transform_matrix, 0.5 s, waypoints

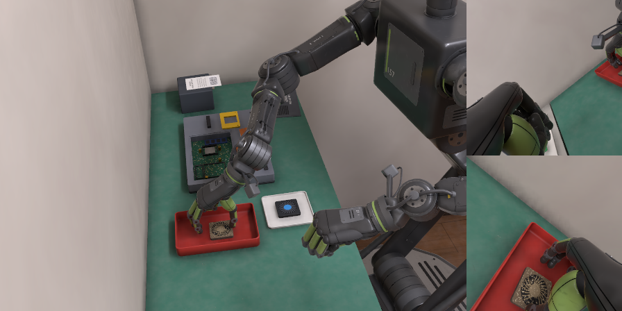R 591 51 827, 2 0 -100, 99 -15 2, 65, tips 15 7 124, 23 86 125, 6 87 125, -10 40 65, -21 39 58. L 448 341 977, 40 -12 -91, -88 25 -42, 0, tips 22 -44 81, 17 -48 125, 6 -44 74, -10 -40 66, -22 -39 60. Base. Camera 727 1036 1769, -16 -79 -60, -96 25 -8
right matrix: 0.152 0.988 0.025 0.591 0.988 -0.152 0.000 0.051 0.004 0.025 -1.000 0.827; gripper: 0.065; thumb: 0.015 0.007 0.124; index: 0.023 0.086 0.125; middle: 0.006 0.087 0.125; ring: -0.010 0.040 0.065; little: -0.021 0.039 0.058
left matrix: -0.275 -0.876 0.397 0.448 -0.961 0.245 -0.124 0.341 0.011 -0.416 -0.909 0.977; gripper: 0.000; thumb: 0.022 -0.044 0.081; index: 0.017 -0.048 0.125; middle: 0.006 -0.044 0.074; ring: -0.010 -0.040 0.066; little: -0.022 -0.039 0.060
base: 0.000 0.000 0.000

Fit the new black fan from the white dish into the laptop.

right matrix: 0.135 0.990 0.031 0.585 0.991 -0.135 0.005 0.050 0.009 0.030 -1.000 0.887; gripper: 0.066; thumb: 0.015 0.006 0.124; index: 0.023 0.087 0.125; ring: -0.010 0.041 0.065; little: -0.021 0.039 0.060
left matrix: -0.275 -0.875 0.398 0.447 -0.961 0.245 -0.124 0.341 0.011 -0.416 -0.909 0.977; thumb: 0.022 -0.045 0.080; little: -0.022 -0.038 0.060
